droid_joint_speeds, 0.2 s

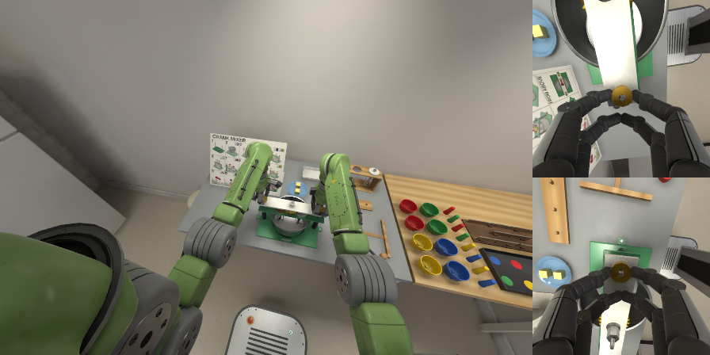R joints -11 -4 80 28 133 130 -45, 539 -108 184, 0 0 -100, -99 -15 0, 23, tips 19 -19 146, 18 19 146, -18 6 142, -18 -6 142. L joints -7 -4 85 20 44 -125 41, 545 140 183, 0 0 -100, -98 18 0, 22, tips 18 20 147, 18 -18 146, -18 -6 142, -18 6 142. Torso joints 827. Base. Camera 110 17 832, 64 14 -75, 22 -98 0

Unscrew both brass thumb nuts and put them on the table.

[0.02, -0.25, 0.26, -0.08, 0.08, -0.12, -2.06, 0.94, 0.000, 0.000, 0.000, 0.000, 0.000, 0.000, 0.000, 0.000, 0.000, 0.000, 0.000, 0.000, -0.01, -0.19, -0.05, 0.34, 0.13, -0.19, 2.27, 0.95, 0.000, 0.000, 0.000, 0.000, 0.000, 0.000, 0.000, 0.000, 0.000, 0.000, 0.000, 0.000, 0.010, 0.000, 0.000, 0.00]
